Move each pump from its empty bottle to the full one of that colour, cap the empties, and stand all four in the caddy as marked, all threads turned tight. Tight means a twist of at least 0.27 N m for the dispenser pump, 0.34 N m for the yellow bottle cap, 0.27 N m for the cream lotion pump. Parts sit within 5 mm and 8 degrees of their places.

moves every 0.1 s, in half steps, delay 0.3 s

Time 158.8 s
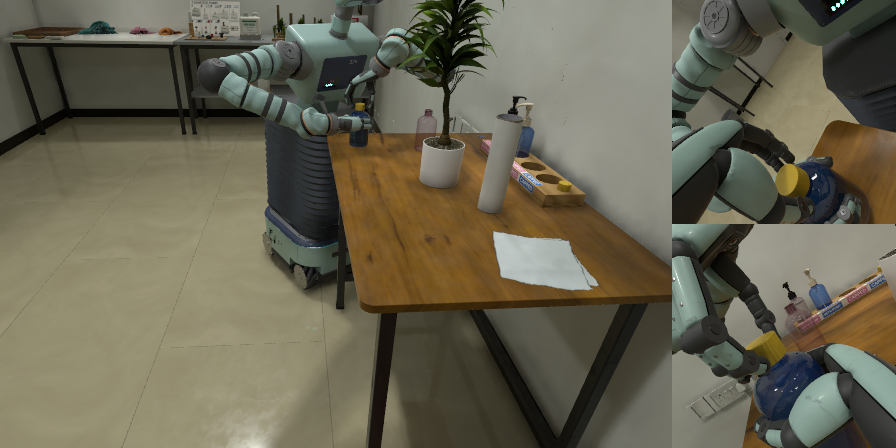C530 R519597583539521590592500460033t516517602i519564603m505562605e414559551 L517583578499600500594501466036t513485604i520437605m505437605e582565619

L498500504499574497500t500488500i500512500m500512500e448474475
L497500501498544499500t500496499i500501499m500501499
Rt502542481i497472492m500486495 Lt500492497i499499499m500501498
Lt500485495i499502498m500503497
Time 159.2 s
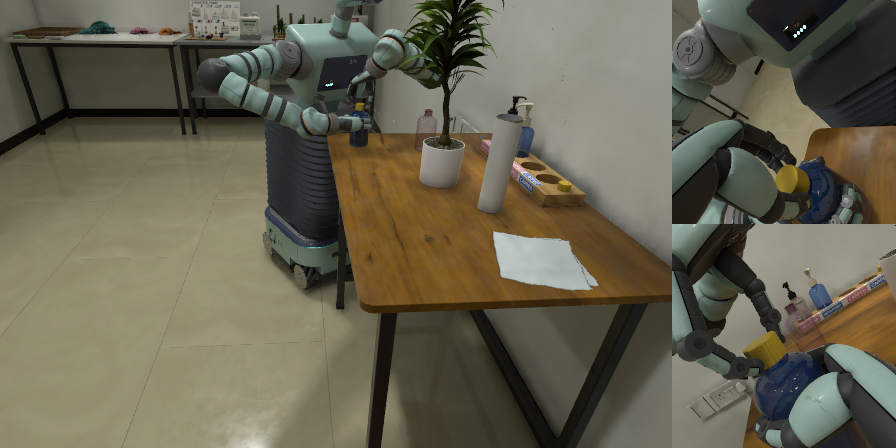C530 R519597583539521589591500460033t515517602i519564603m505562605e414559551 L517583578499600500576500435023t513479605i520445606m505444606e573564615

L501496503501484498500i499504499m500505498
L500496504503442499500t499485496i500505499m500506498
L500496504502406501500
L501496503500392500500t501486496
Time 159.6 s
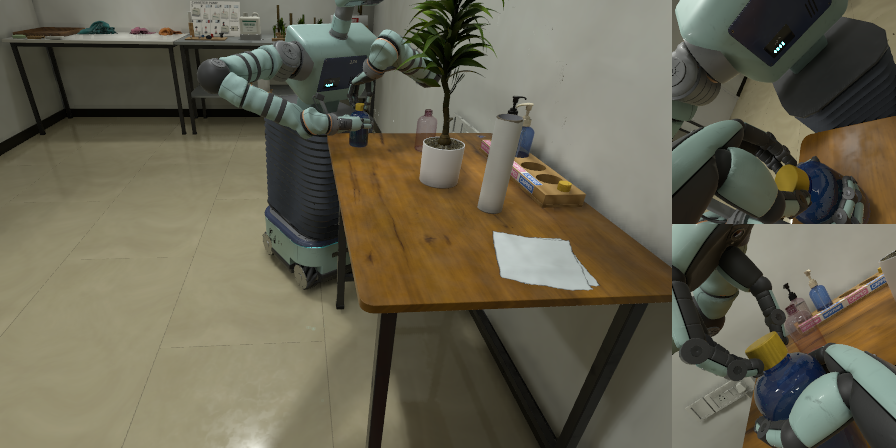C530 R519597583540521589591499460033t515517602i516564603m505562605e414559551 L517583577500600499576500435022t513478604i519444604m505443605e573564615

L499496502500390500500e565518540
L499496502499390502500t503486496
L501496503497392501500
L501494503497392501500e535474520
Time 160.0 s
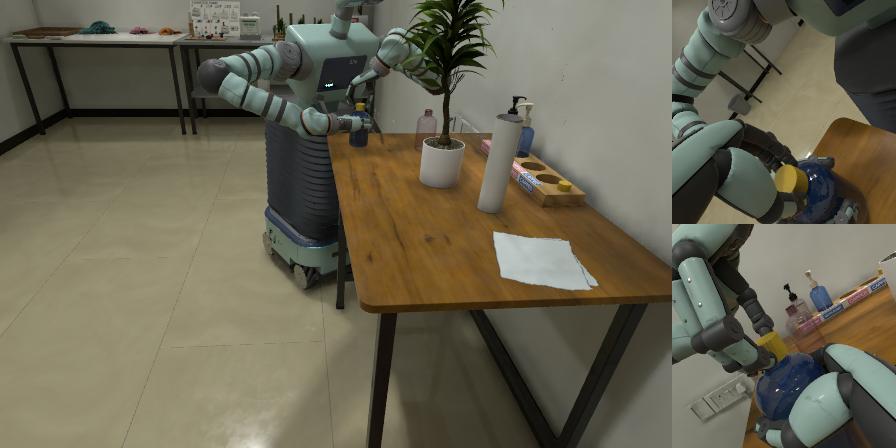C530 R519597583540521589592499460032t515517602i515564603m505562605e414559551 L517583578501600501600499505022t511478604i520445604m505443605e586571622

L501496503499392502500
L501496503499392502500
L501496503499390502500t503488497e485414485
Rt501542481i502473493 L499496502497392501500
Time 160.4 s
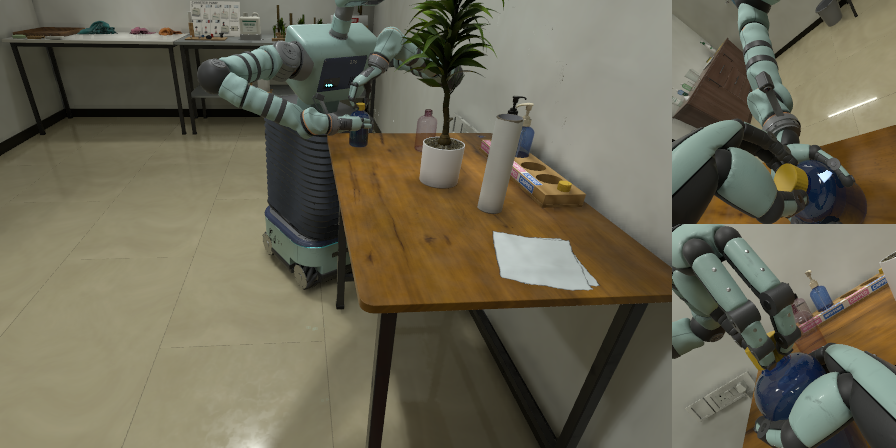C530 R519597583539521589592499460032t515517602i515564603m505562605e414559551 L517583578501600501564499577022t512477604i520444605m505442605e594564626

L499496502498392499500
L501496503500392500500
L504496502500390500500
L504496502501392498500i498507498
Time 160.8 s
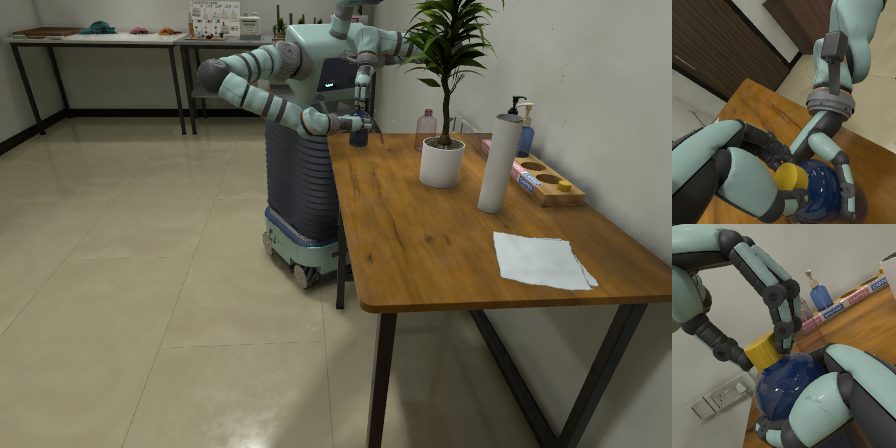C530 R519597583539521590592500460033t516517602i519563603m505562605e414559551 L517583578500600501486499599022t514477604i521443605m505442605e586541621

L501496503499410497500t500493498i499504499m500504499e396412506
L501496503498454499500t499498500i500501500m500501500
Lt499500500i501499500m500499500
L504496502500502500500t499501500i500498500m500498500
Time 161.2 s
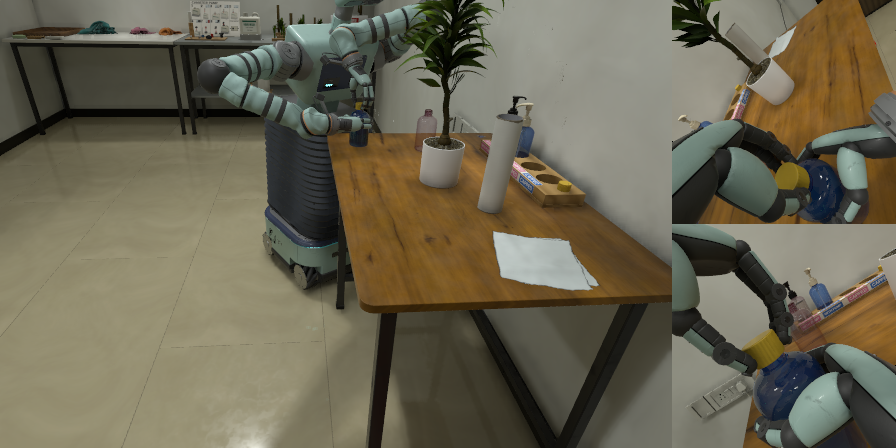C530 R519597583539521590592501460033t516517602i520563603m505562605e415559551 L517583578500600500420500560022t515478604i520444605m505443605e563516621

Li500497500m500497500
L501498503t500502500i500497500m500497500
Lt500503500i500497500m500497500
Lt500503499
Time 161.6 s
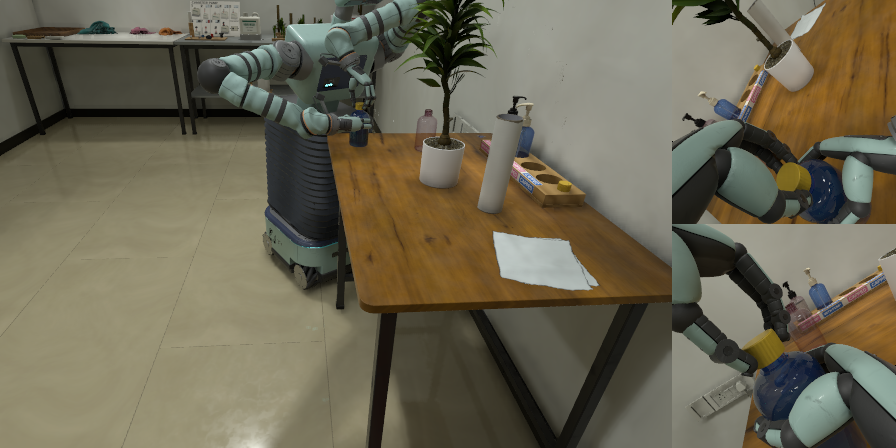C530 R519597583539521590592501460033t516517602i520563603m505562605e414559551 L517583578500600500418500557026t515480604i521441605m505441605e561515621

Lt499503500i500498500m500498500
L499498502500502500500
L499498502500508500500i499499500
L502498501500526500500t499501500i499499500m500499500
L502498501500564500500
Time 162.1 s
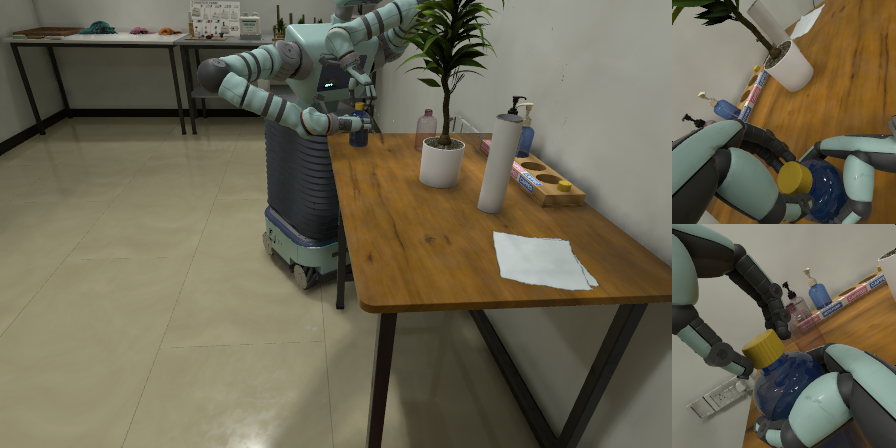C530 R519597583539521589591501460033t516517602i520563603m505562605e414559551 L517583578500600500418500557033t514483604i521438605m505438605e562515621

L501498503502594501500
L501498503499604502500
L502498501499604502500e601626514
L502498501500604500500
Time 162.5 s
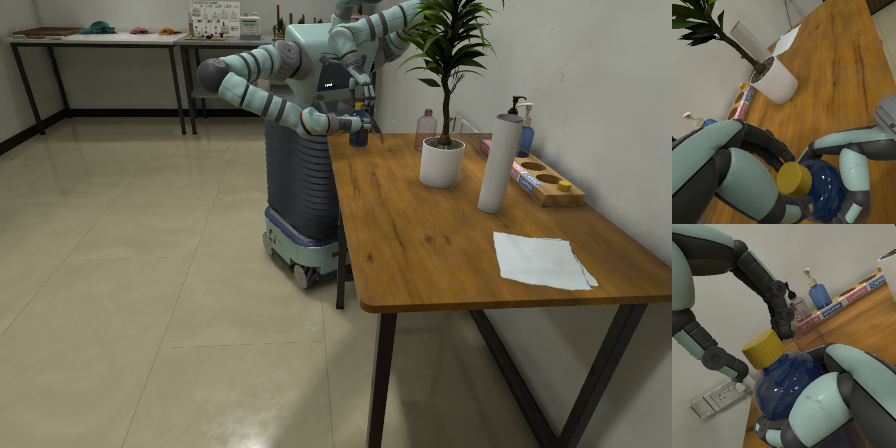C530 R519597583539521589591501460033t516517602i520563603m505562605e414559551 L517583578501600501443500582035t513484604i520437605m505436605e575525621

L502500501500606500500
L502500501499606502500
L502498501499606502500e519594515
L502498501499606502500
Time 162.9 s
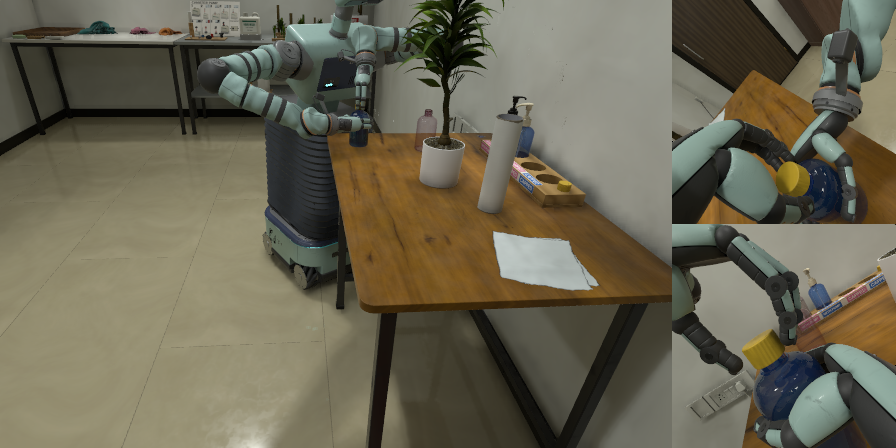C530 R519597583539521589591501460033t516517602i520563603m505562605e414559551 L517583578501600501519499598035t513485604i520437605m505436605e593549625

L502500501501604503500
L500498500502604501500e466532478
L500498500500606500500
L499498502499606502500
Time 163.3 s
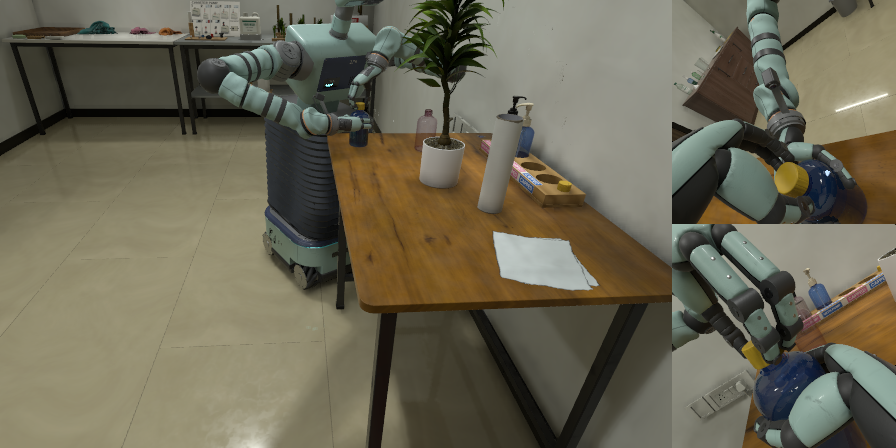C530 R519597583539521589591501460033t516517602i520563603m505562605e414559551 L517583578501600500585499553035t513485604i520437605m505436605e594564626

L499498502500588500500
L499498502500546500500e475472482
Le501470498
L504498502499512497500t500494500i500505500m500506500
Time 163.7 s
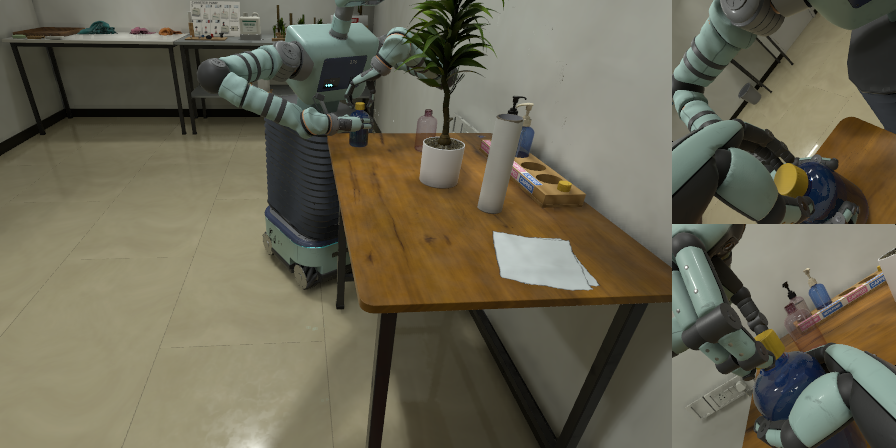C530 R519597583539521590592501460033t516517602i520563603m505562605e414559551 L517583578499600500597501477036t513485604i520437605m505436605e583564619

L501498503499526497500t500489500i500511500m500511500
L499498502500534500500t500489500i500511500m500511500
L500496500500538500500t500499500i500499500m500499500
L499498502500538500500t500494498i500498499m500501498e465496485
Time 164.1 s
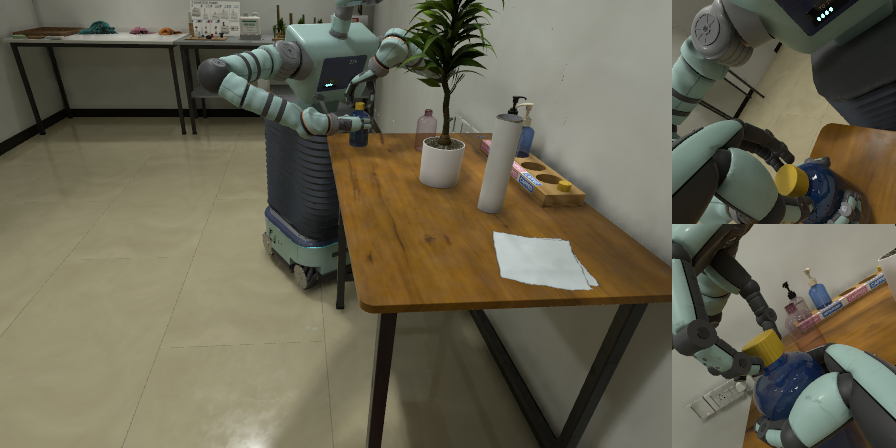C530 R519597583539521589591501460033t516517602i520563603m505562605e414559551 L517583578500600500591500459030t513482604i520439605m505440605e581559618

L499500502498532499500t500488496i499501499m500504497e450550484
L500502500496518498500t499486496i499504499e457560488
L500502500498504499500t499486496i499506499m500507498
hold
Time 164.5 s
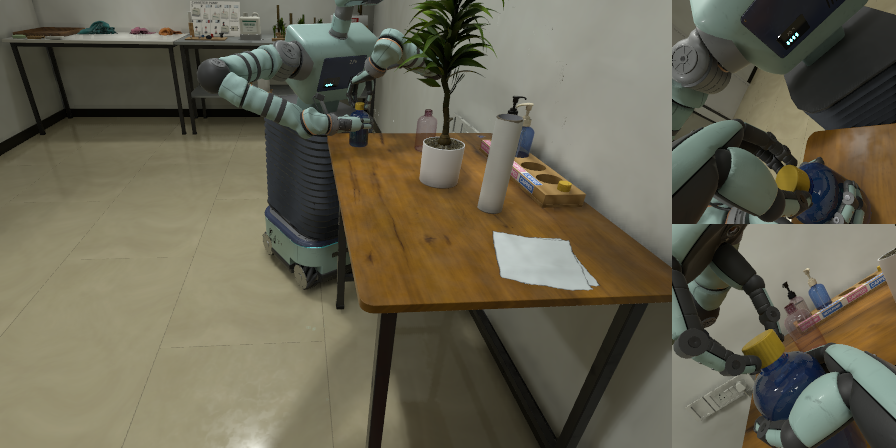C530 R519597583539521589591501460033t515517602i520563603m505562605e414559551 L517582578500600500576500435024t514479604i520443605m505442605e573562615

L501498503501490498500
L501496503503452499500t498487497e530514516
L501496503502412501500
L501496503500394500500t499488497i500503499
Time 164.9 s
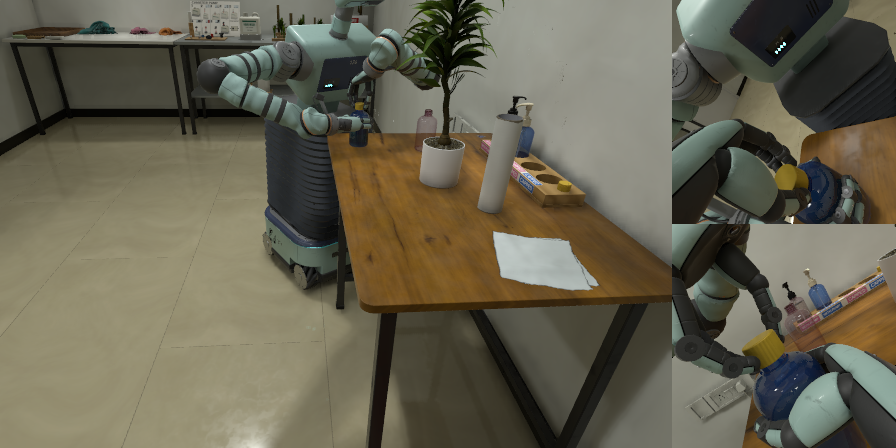C530 R519597583540521589591501459033t515517602i520563603m506562605e414559551 L517583578500600499573499432022t515478604i520444605m505443605e572566614

L501498503500392500500t500487496i500504499
L502498501499392502500e548528535
L502496501499392502500t502487496
L502496501499392502500m500508498e535488520
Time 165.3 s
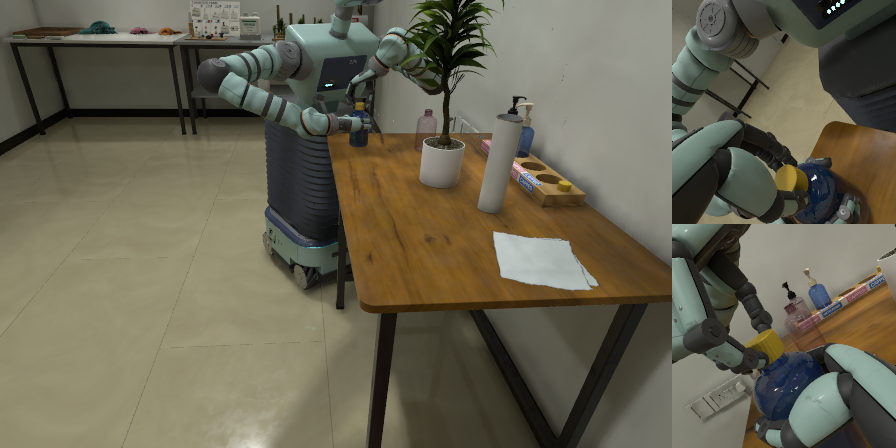C530 R519597583539521589591501460033t516517602i520563603m506562605e414559551 L517583578501600500600499491022t512478604i520444605m505442605e584572621

L502496501499392502500
L501496503498392499500e512442497
L501498503498392499500
L502498501500392500500
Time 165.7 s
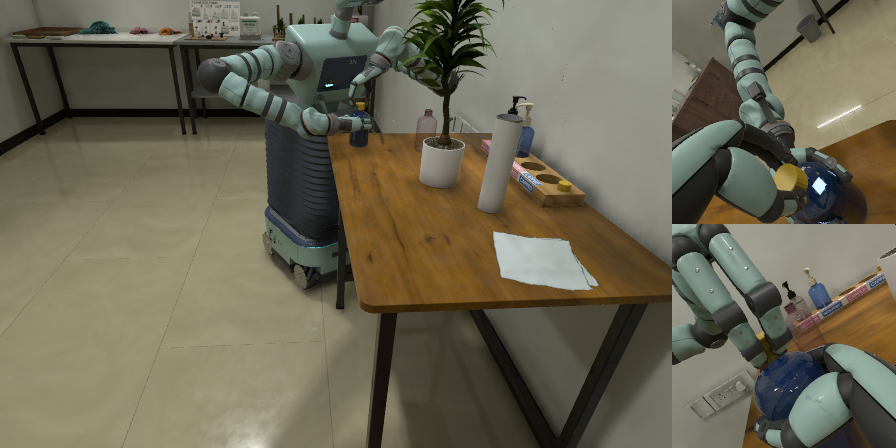C530 R519597583539521590592501460033t516517602i520563603m506562605e414559551 L517583578500600501574499568022t513477604i521444605m506442605e592569625

L502496501500392500500
L502496501500392500500
L502498501500392500500e415376484
L501498503501394498500
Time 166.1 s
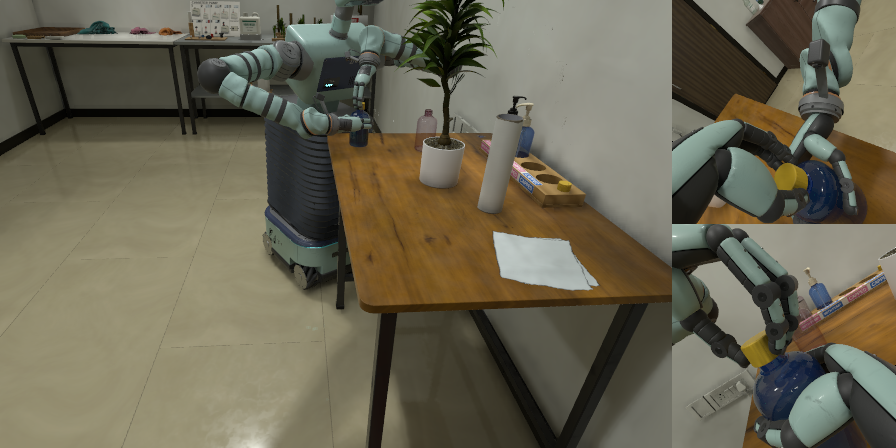C530 R519597583539521590592501460033t516517602i520563603m505562605e414559551 L517582578500600501500499600022t513477604i521443605m506441605e586546621

L503494503501404498500e388382511
Rt502542481i497472492 L504486502498442499500e426416519
L502478501e474462515
L503478503
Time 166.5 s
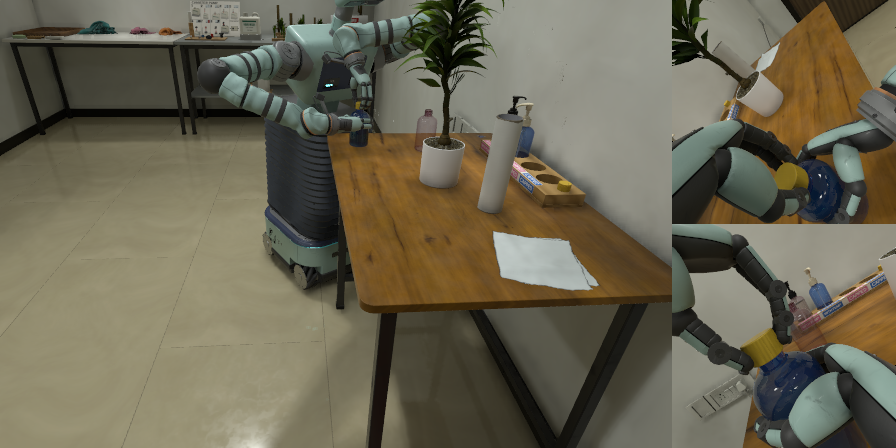C530 R519597583539521590592501460033t516517602i520563603m505562605e415559551 L517582578500600501427499569022t515477604i521443605m506442605e564518620

L501480503
L499486502
hold
hold
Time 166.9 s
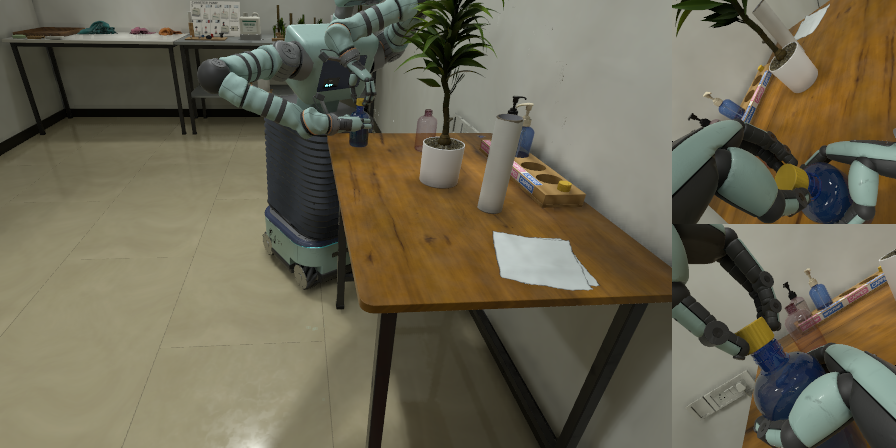C530 R519597582539521590592500460033t516517602i518563603m505562605e414559551 L517579578500600500417500555022t514477604i520444605m506442605e561512623

Rt501540482i499474493m499487495 L502496501
R499500502t500521495i499487498m500494498 L504482500
R499496502t500499500i500500501m501500500 L511470500500498500500
R501494503i500501500m500501500 L522476499500494500500
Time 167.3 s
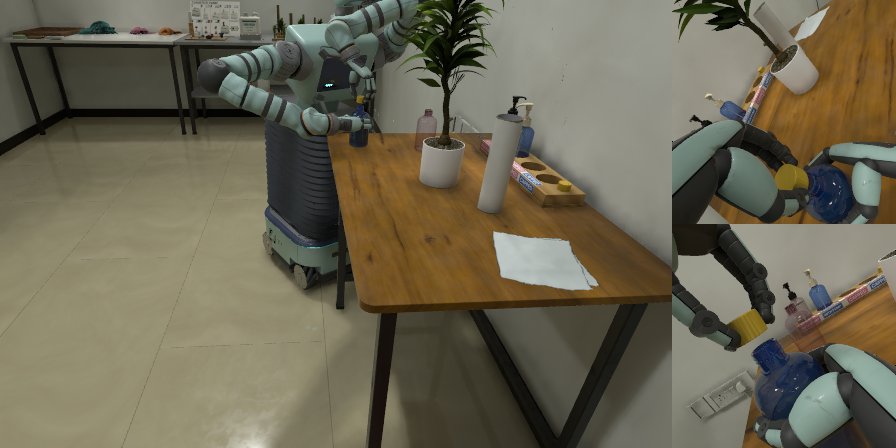C530 R519597582539521589592500460033t516517602i518563603m505562605e414559551 L517578578500600500417500556022t514477604i520444605m506442605e561511623

R501492503t500500499i500501500m500501500 L534488498500492500500
Rt501500500i500501500m500502500 L538494497500490500500t499488497i499505499m499508497
Rt501499500i500502500m500503500 L538498497500488500500
Rt499491502i500509501m499509500 L538498497500488500500
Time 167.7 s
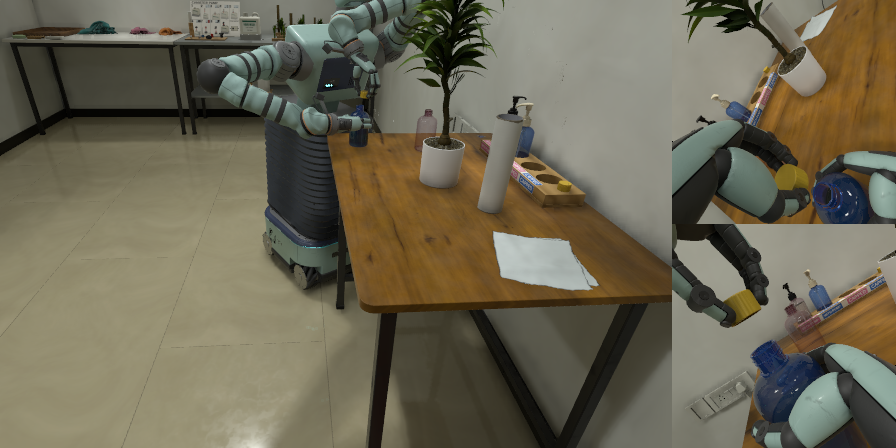C530 R519596582540521589591500460038t515514602i518566603m505564605e414558551 L522573577500600500415500553022t514477604i520444605m506442605e564509626

Rt498483502i500517501m499514500 L537498497500488500500
Rt498480501i500523499m499517500 L539498496500488500500
R498498499t498487500i500518497m499513500 L539500496501490498500e522514499
R490498483t499495500 L537498497499490497500
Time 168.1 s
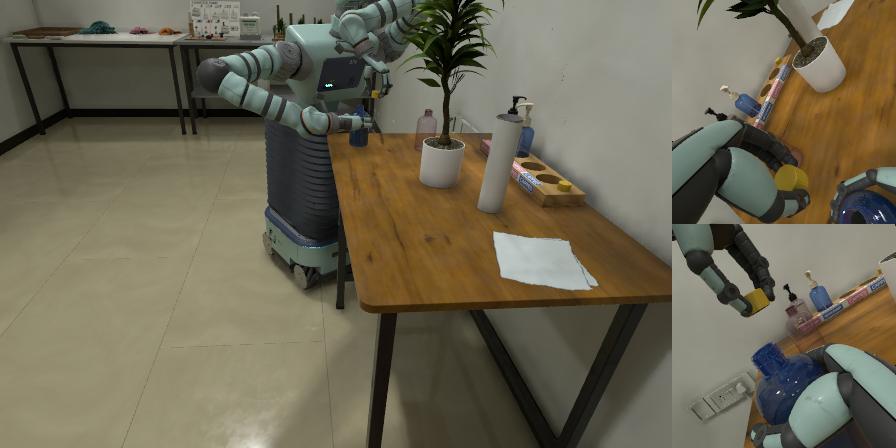C530 R519596582540521589591500460057t515505604i518576605m505573605e414558552 L531573575500600500410500544022t513478604i520444605m505442605e568509628

R480498461i500501499 L537498497498488499500
R473496442i500496502 L539496496500488500500
R474496431i500493503 L539496496500488500500
R494498430500502500500i500493503 L539498496500488500500
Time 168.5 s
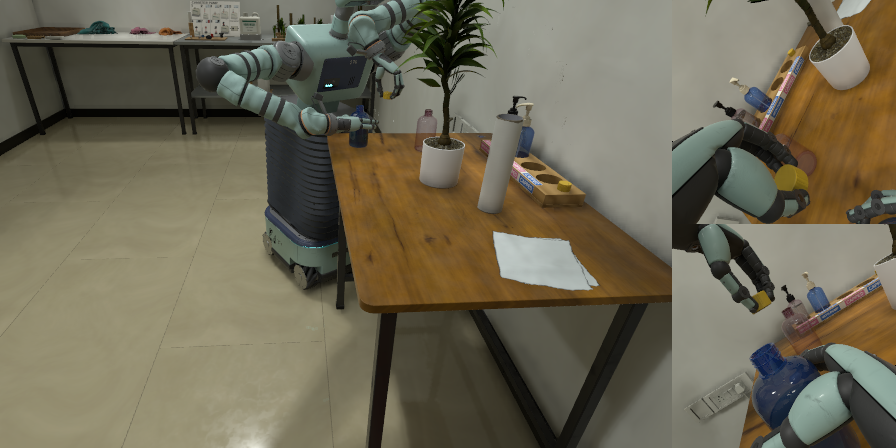C530 R517596578540521589591500460080t513492604i518593602m504586605e413556552 L539573574500600500407500537022t513478604i520444605m505442605e572509629

R522498431500504500500 L539500496500490500500
R556498444500506500500 L537498497500490500500
R580498459500508500500 L538496497498488499500e506496507
R589496472500510500500 L538496497498488499500e504494506
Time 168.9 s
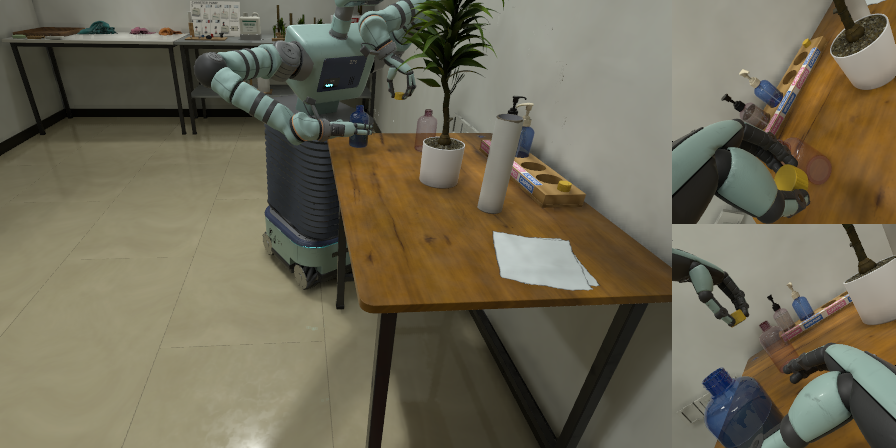C530 R516596561541521589591500458080t513493604i518586605m504586605e414556551 L548573572500600500404500528022t513478604i520444605m505442605e576510630

R593496482500512500500 L537496497500490500500
R591496497500512500500 L537498497500490500500
R584498507500510500500 L539500496500488500500
R577496514498510499500 L539496496498488499500
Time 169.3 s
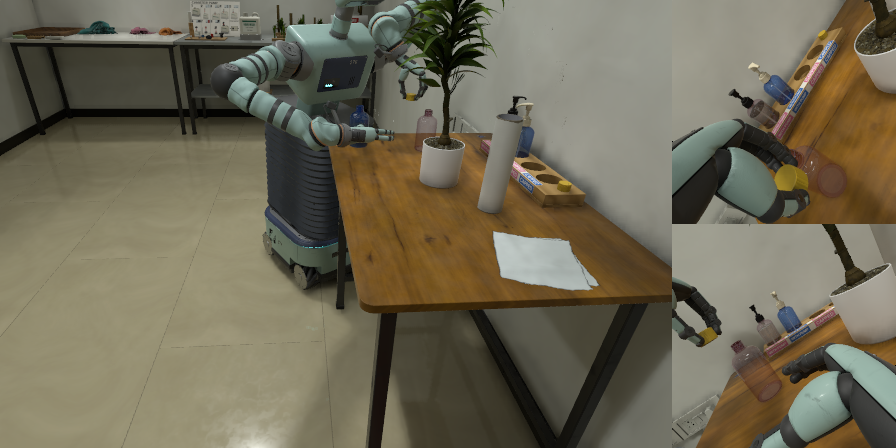C530 R534596553546520586588500453080t513493604i518585605m504586605e428562545 L556573571500600500402500520022t513478604i520444605m505442605e578509632

R567496521498510499500 L538496497498488499500
R558496522499508502500 L536496498501490498500
R551496518499506502500 L529496498501492498500
R541496516500506500500 L518498499500494500500
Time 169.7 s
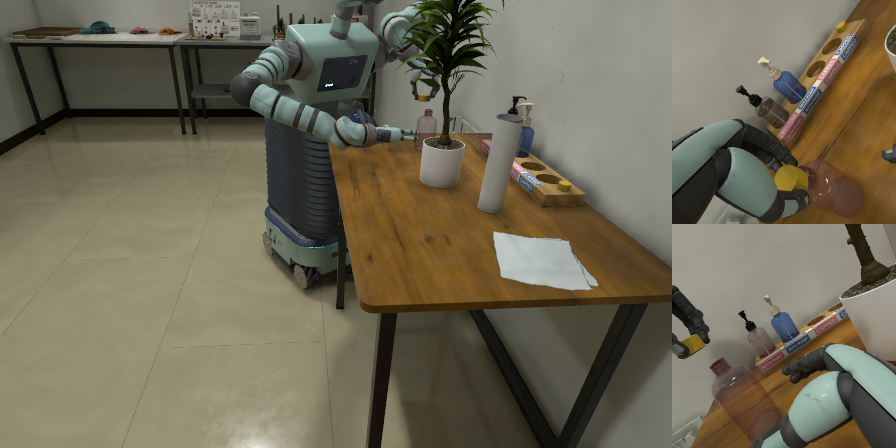C530 R552596555551520583585500448080t513493604i518585605m504586605e440566543 L565573569500600500401500511022t513478604i520444605m505442605e581510633

R531496514
R516496507
R505498504
hold
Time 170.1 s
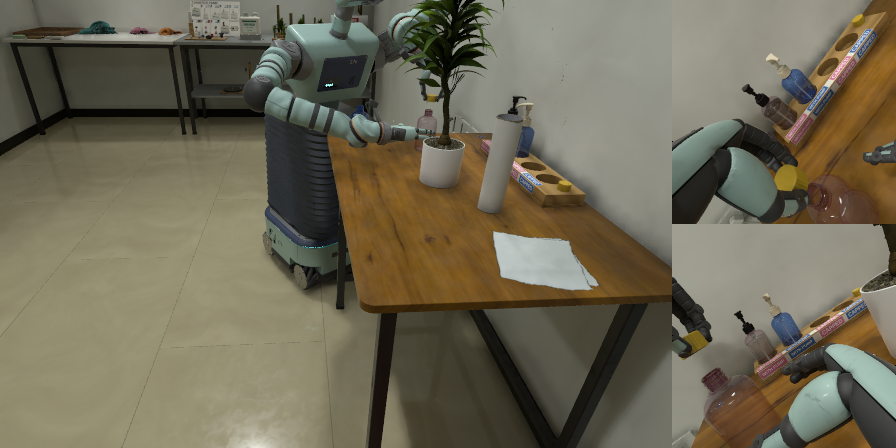C530 R561596558554521582583500445080t513493604i518585605m504586605e448568542 L569573569500600501400500506022t513478604i520444605m505442605e582511633

hold
hold
R501496503
L500496504
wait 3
R507498523
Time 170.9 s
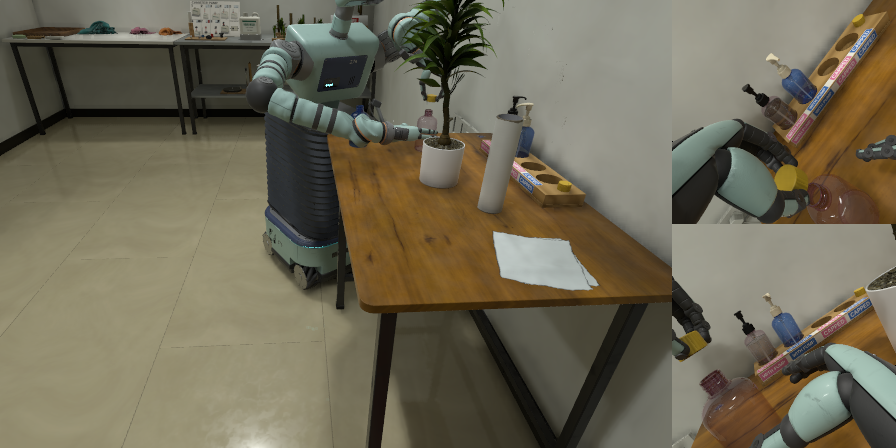C530 R562596558554521582583500445080t513493604i518585605m504586605e448568542 L569573569500600500400500506022t513478604i520444605m505442605e582510633

R514498543
R522496549
R527496547
R526496540 Li499505498
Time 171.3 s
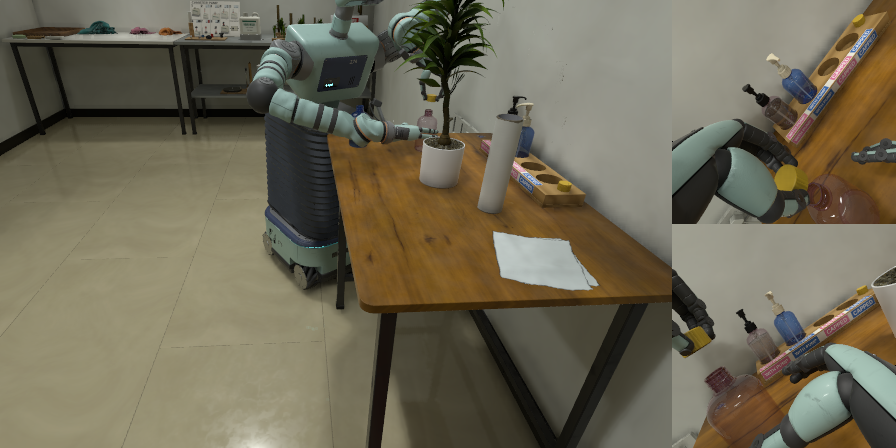C530 R563596562554521581583500445080t513493604i518585605m504586605e449569543 L569573569500600501400500506022t513478604i520444605m505442605e582510633

R521496536t500503500i500499500m500498500
R517496530t500505500i500497500m500495500
R513496521t500505500i500497500
R507498514t500505500i500496500m500495500
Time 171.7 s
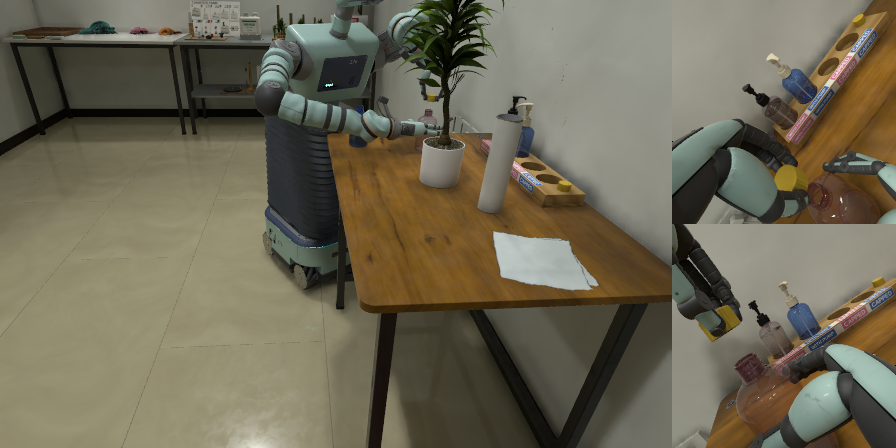C530 R569596571554521582583500445079t513494604i518585606m504585605e455571543 L569573569500600500400500506022t513478604i520445604m505443605e582510633

Rt500505500i500496500m500495500
Rt500505500m500495500
Rt500505500i500497500m500495500
R499496502t500505500i500497500m500495500
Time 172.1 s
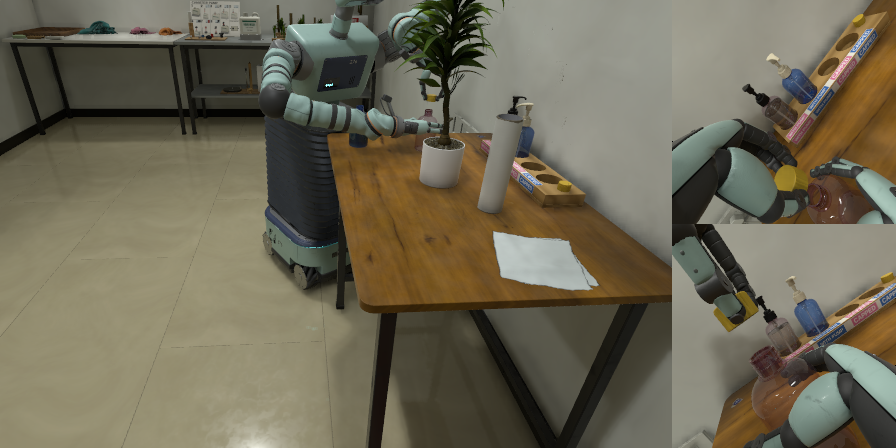C530 R571596574554521582583500445066t513500605i518580606m504579605e457572543 L569573569500600500400500506022t513478604i520445604m505443605e582510633

Rt500505500i500497500m500495500
Rt500504500i500497500m500495500
Rt500504500i500497500m500495500
Rt500504500i500497500m500495500
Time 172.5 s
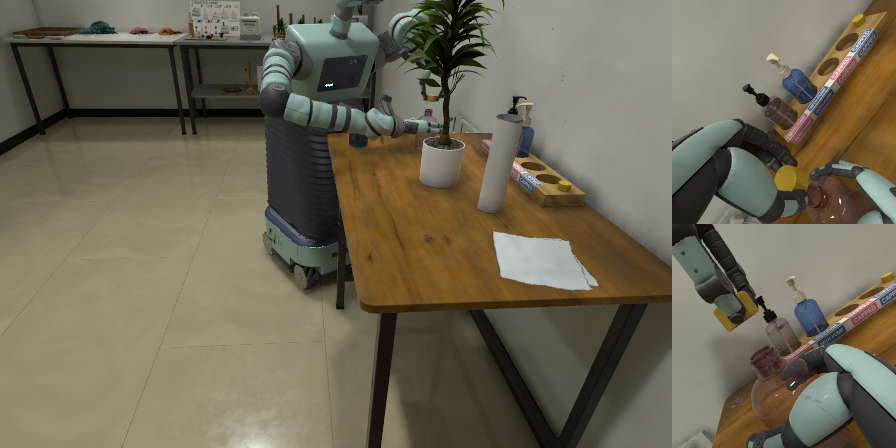C530 R571596574554521582583500445055t513506605i517576606m504573605e457572543 L569573569500600500400500506022t513478604i520445604m505443605e582510633

Rt500499500i500497500m500495500
Ri500501500m499500500
Rt501519497i500490499m500494498
Rt503540488i500476496m500488496
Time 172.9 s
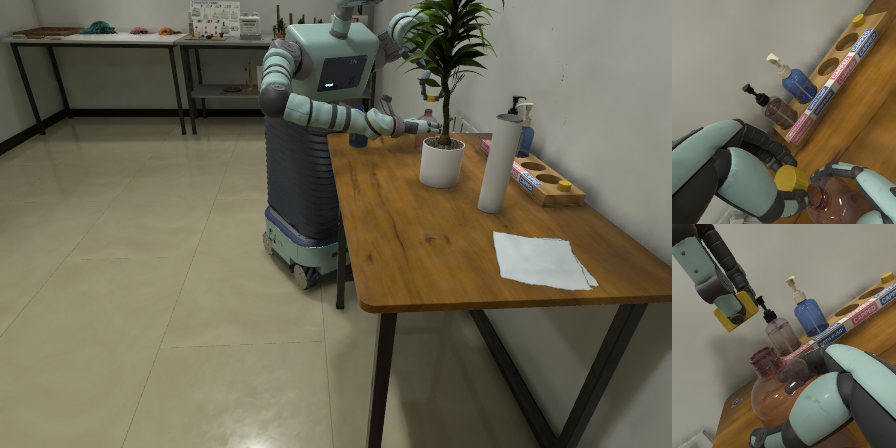C530 R571596574554521582583500445049t513508605i517572606m504568606e457572543 L569573569500600500400500506022t513478604i520445604m505443605e582510633

Rt505550478i500467491m500482494
R499500502t505545479i499470492m500482494
R499504502t505543481i498472494
R501508503i498474494
R501512503i499473494 L501498503
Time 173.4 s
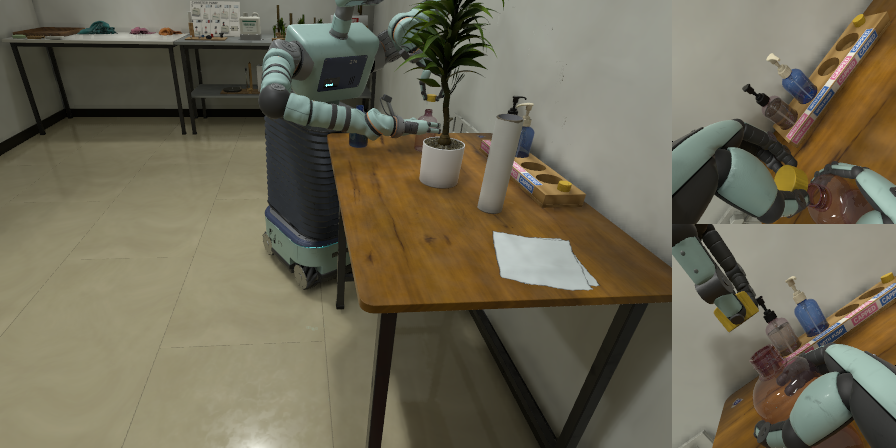C530 R571596574554520582583500445036t513516603i519566604m503565604e456572543 L569573569500600500400500506022t513478604i520445604m505443605e582510633

hold
Rt504543480m500485496
hold
hold
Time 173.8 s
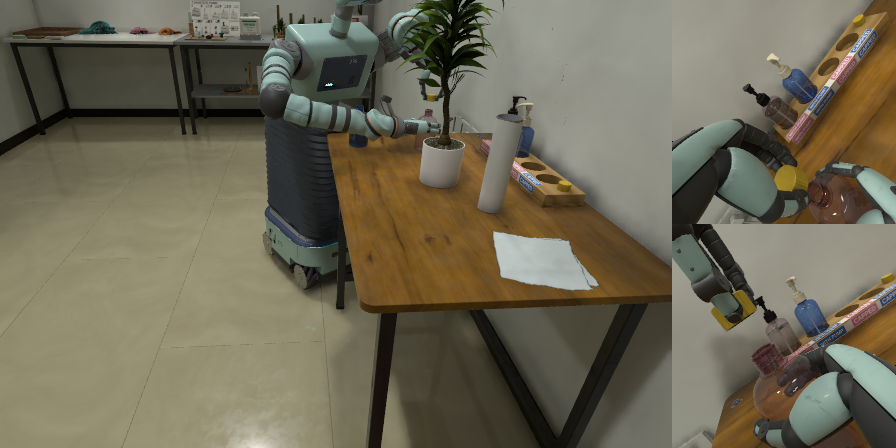C530 R571596574554521581583499445037t515516603i518567604m504565604e457573543 L569573569500600500400500506022t513478604i520445604m505443605e582511633

L498506499
L496514498
L498518499
L500518500
L500514500
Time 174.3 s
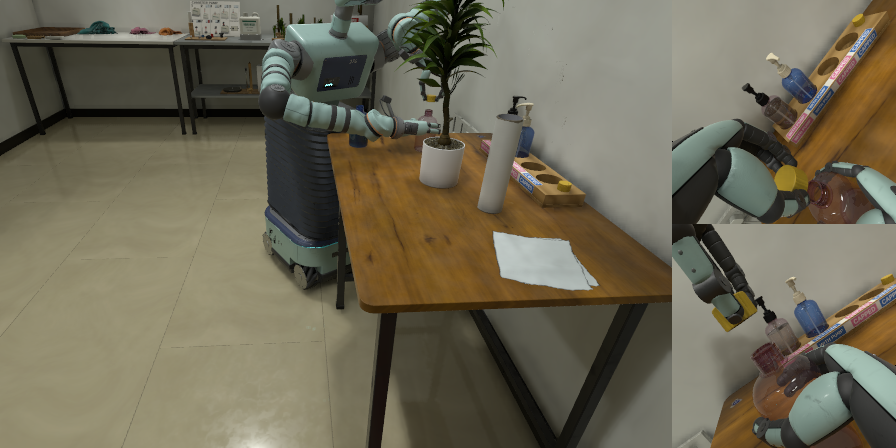C530 R571596574554521581583499445037t516517603i518567604m504565605e457573543 L569575569500600501400500506022t513478604i520445604m505443605e582512632

L501510503
L501508503
L502508501
L502508501
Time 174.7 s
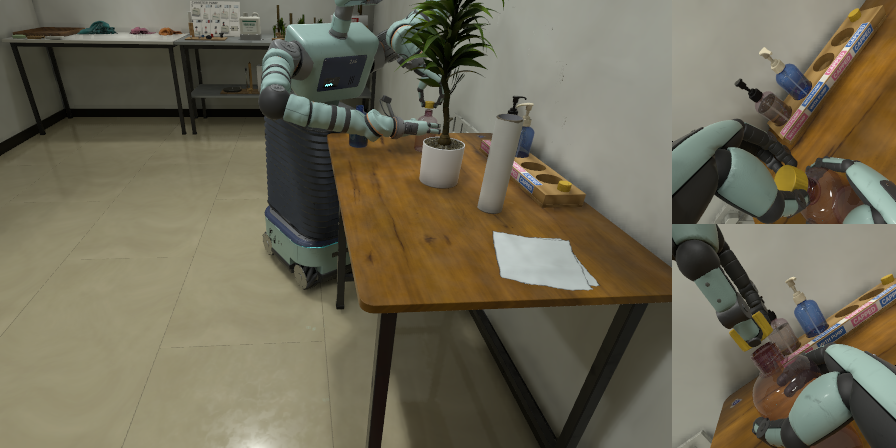C530 R571596574554521581583499445037t516517603i518567604m504565605e457573543 L568579568500600501400500506022t513478604i520445604m505443605e582513631

L501508503
L501510503
L502508501
L501504503
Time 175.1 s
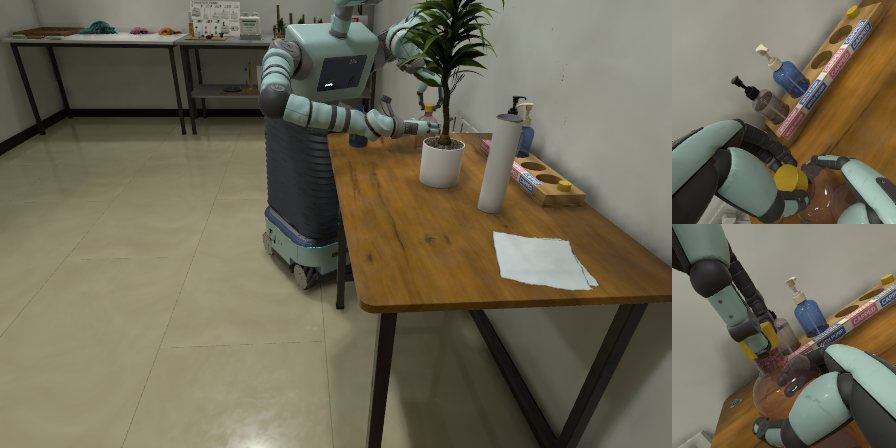C530 R571596574554521581583499445037t516517603i518567604m504565605e457573543 L568581568500600500400500506022t513478604i520445604m505443605e582515630

L501500503
hold
Lt502488497i499505499
L501500503499508502500
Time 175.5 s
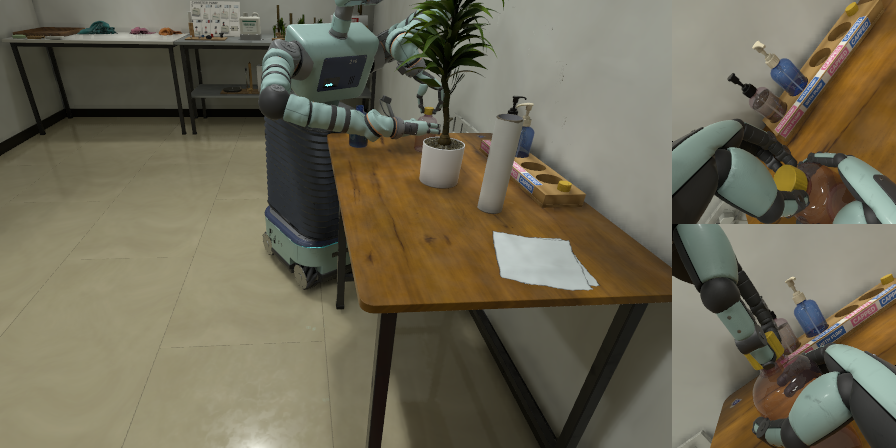C530 R571597574554521581583499445036t516517603i518567604m504565605e457573543 L568583568500600500400500506022t512478604i520445604m505442605e582515630

L502500501499546502500e549528518
L502500501500584500500
L501500503500602500500
L501500503499606502500
L502500501499606502500
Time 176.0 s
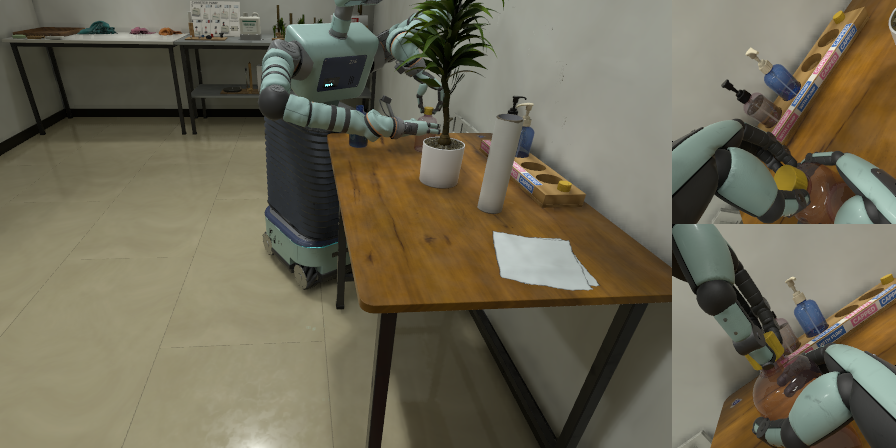C530 R571597574554521581583499445036t516517603i518567604m504565605e457574543 L568583568500600500405500530021t514478604i520445604m505443605e592520635

L504500502500606500500
L504500500499606502500
L503500499499606502500t498487497
L503500499497606501500
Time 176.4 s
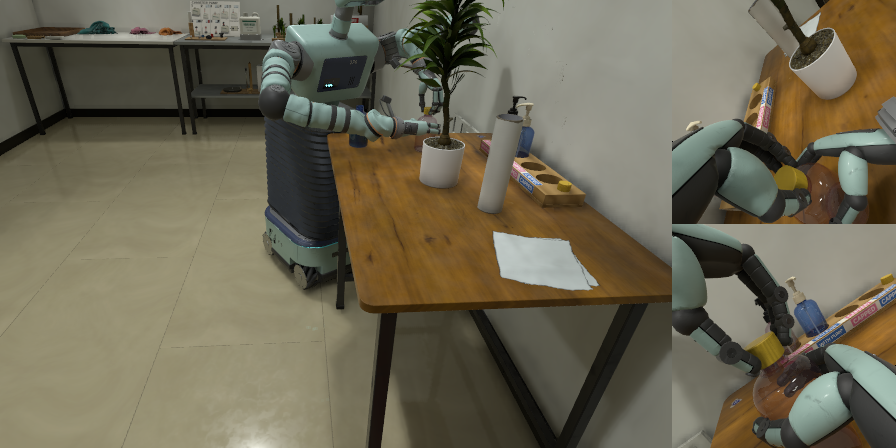C530 R571597574554521581583499445036t516517603i518567604m504565605e457574543 L568583569500600501456499590021t515478604i519445604m505444605e609534647

L503500499497606501500
L503500497499606502500
L503500497499606502500t496486496i499503499m501504498
L502502496499606502500
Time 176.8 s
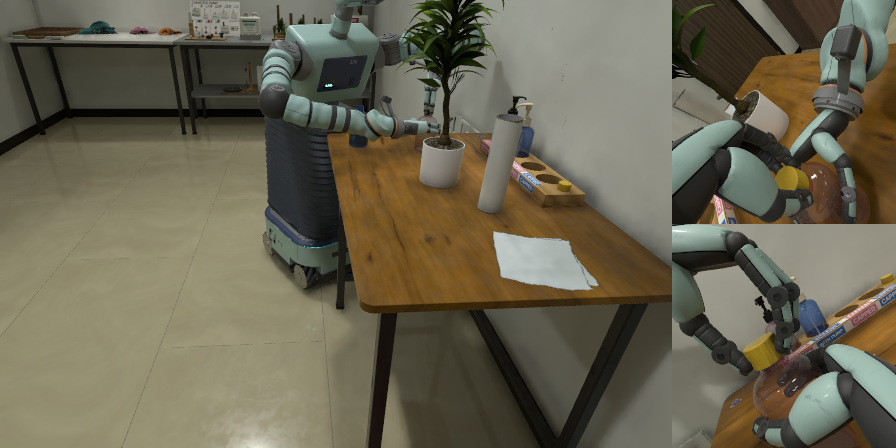C530 R571597574554521581583499445036t516517603i518567604m504565605e457573543 L568583569501600501534499594021t515479605i519446604m505445604e615547652

L501502498499598502500t496489497i500503499m500503499
L501500498499560502500t499497500i500501500m499501500
L500500496500518500500t500501500i500501500m499500500
L499500497500496500500t500502500i500499500m500499500
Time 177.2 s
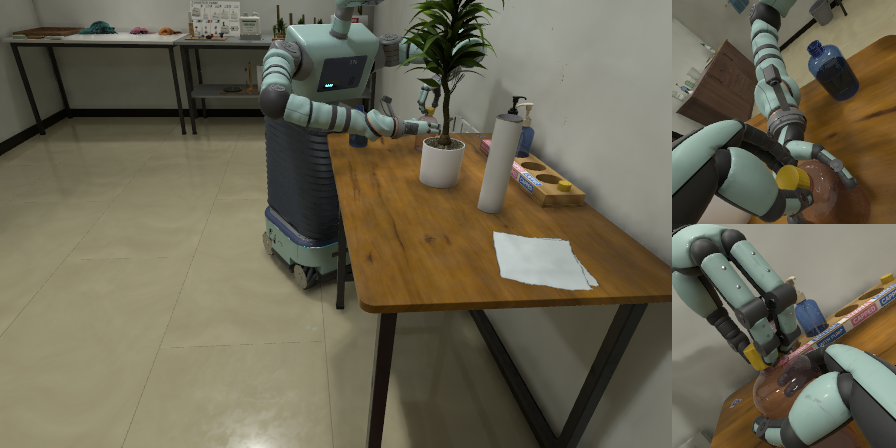C530 R571596574554521581583500445036t516517603i517567604m504565605e457573543 L568583569500600500591500541022t516479604i519445604m506444604e610554642

L500500500500482500500t498502500i500499500m500498500
L502498501500450500500t498502500i500498500m500497500
L502496501500420500500t498504500i500495500m500495500
L501496503500406500500t497504500m500495501
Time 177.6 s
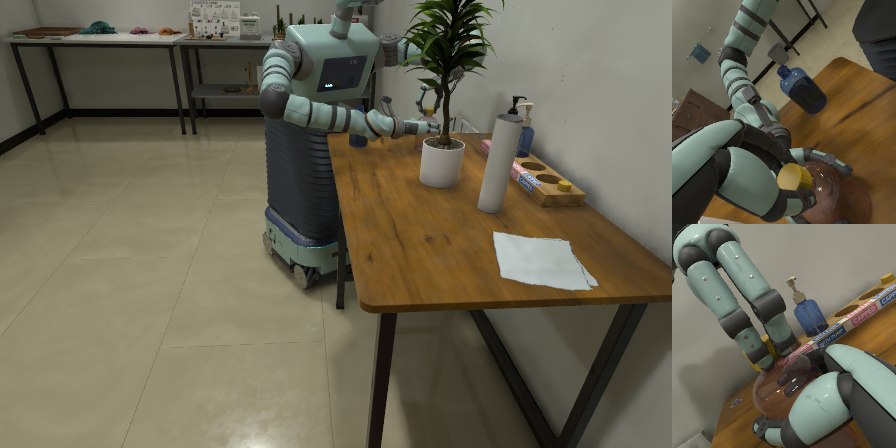C530 R571597574554521581583499445036t516517603i518567604m504565605e457574543 L568583568500600500596500529026t517482605i520444605m505444604e609554642

L499496502500404500500t497502500i500495501
L499496502498404499500t498500500m500498501
L499496502497404501500
L499496502499404502500
